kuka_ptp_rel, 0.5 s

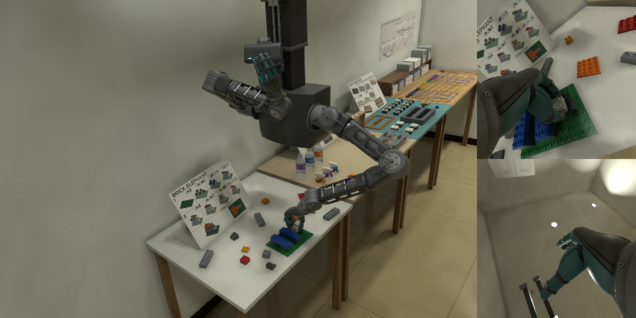R joints 126 -7 -97 94 -25 -96 -31, 396 159 1603, 11 -41 91, 63 73 25, 96, tips 15 -12 123, 21 106 124, 4 106 125, -13 107 122. L joints 35 74 -87 128 69 -31 -40, 242 177 806, -1 0 -100, -5 100 0, 26, tips 14 -24 124, 23 -64 126, 6 -66 125, -10 -43 55. Torso joints 402. Base. Camera 1350 999 1862, -62 -64 -44, -68 73 -11

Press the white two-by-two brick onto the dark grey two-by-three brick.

R: PTP_REL {A1 0.00, A2 -0.03, A3 0.00, A4 -0.12, A5 -0.02, A6 0.06, A7 0.04}
L: PTP_REL {A1 0.26, A2 -0.04, A3 0.16, A4 -0.51, A5 1.12, A6 -0.09, A7 -0.98}
L: GRIP(11.6)
